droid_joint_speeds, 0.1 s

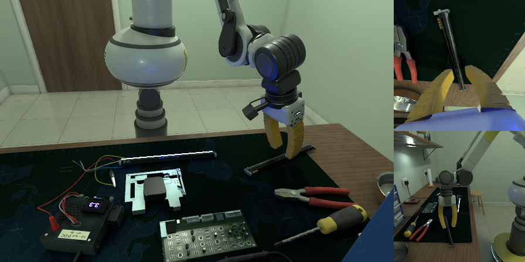R joints 72 65 143 20 87 -90, 321 -603 28, 33 6 -94, -30 95 -5, 31. Torso joints 147. Camera -28 -1039 395, 21 82 -54, 98 -21 5

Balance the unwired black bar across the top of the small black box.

[0.01, 0.09, 0.05, 0.00, 0.00, -0.01, 0.73, 0.000]
